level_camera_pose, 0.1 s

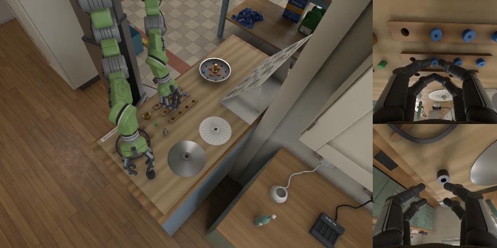R -161 855 289, 13 91 -40, 95 0 31, 36, tips 18 -26 146, 18 26 147, -18 26 147, -18 -26 147. L -45 914 621, 25 94 -24, 69 0 72, 12, tips 18 13 146, 18 -15 146, -18 -6 146, -18 6 146. Base. Camera 1835, 2 87 49, 100 -2 0
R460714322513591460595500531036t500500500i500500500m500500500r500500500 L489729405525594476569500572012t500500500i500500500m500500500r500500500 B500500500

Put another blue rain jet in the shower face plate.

L489727405525594476569500572000t500494498i500509497m500507497r500493497
